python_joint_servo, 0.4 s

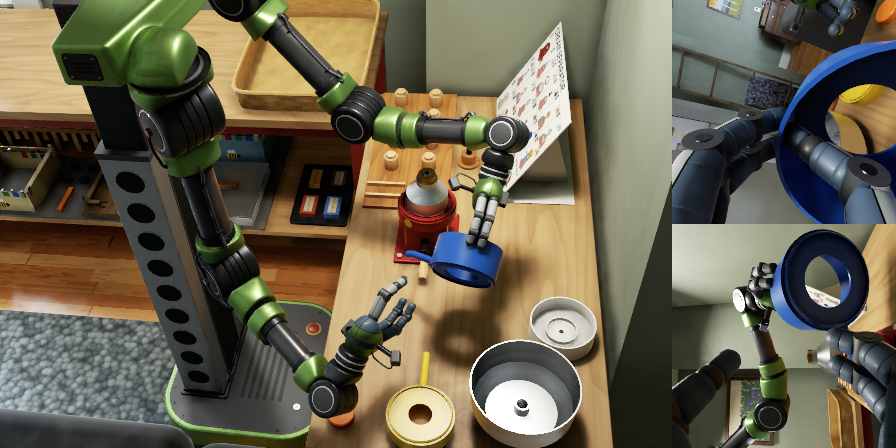R joints 42 0 81 136 -103 90, 485 -287 977, 54 83 12, 6 10 -99, 64, tips 0 -42 146, 12 39 146, -12 41 147. L joints -18 38 67 41 -105 -64, 618 -163 1009, -17 -96 -21, -21 24 -95, 0, tips 0 6 144, 12 -5 146, -12 -4 146. Torso joints 610. Base. Camera 614 -1252 2190, -17 68 -72, 98 16 -9
right.servo_j([0.726, -0.004, 1.417, 2.380, -1.800, 1.564])
right.gripper.move(0.064)
right.move_thumb(0.000, -0.042, 0.146)
right.move_index(0.012, 0.039, 0.146)
right.move_middle(-0.012, 0.041, 0.147)
left.servo_j([-0.312, 0.665, 1.163, 0.712, -1.829, -1.112])
left.gripper.move(0.000)
left.move_thumb(0.000, 0.006, 0.144)
left.move_index(0.012, -0.005, 0.146)
left.move_middle(-0.012, -0.004, 0.146)
torso.move(0.610)
base.move(0.000, 0.000, 0.000)

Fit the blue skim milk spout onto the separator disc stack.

right.gripper.move(0.035)
right.move_thumb(0.000, -0.022, 0.143)
right.move_index(0.012, 0.023, 0.144)
right.move_middle(-0.012, 0.025, 0.145)
left.servo_j([-0.291, 0.623, 1.249, 0.559, -1.794, -0.795])
left.move_thumb(0.000, -0.019, 0.130)
left.move_index(0.012, 0.015, 0.134)
left.move_middle(-0.012, 0.020, 0.131)
